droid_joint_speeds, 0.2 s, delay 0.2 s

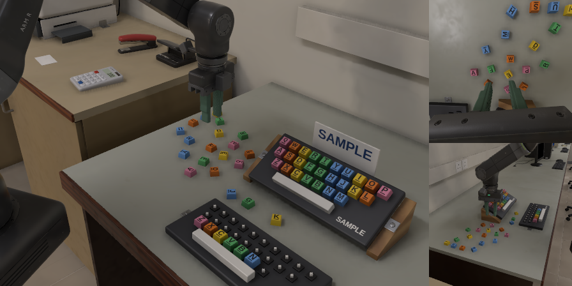R joints 25 47 78 0 55 -96, 527 -290 129, 0 0 -100, 94 -33 -1, 30. Torso joints 452. Base. Camera -381 -640 654, 79 30 -53, 35 -94 0

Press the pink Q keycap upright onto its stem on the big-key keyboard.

[0.20, 0.31, -0.15, 0.02, -0.20, -0.97, 0.73, 0.000, 0.000, 0.000, 0.00]
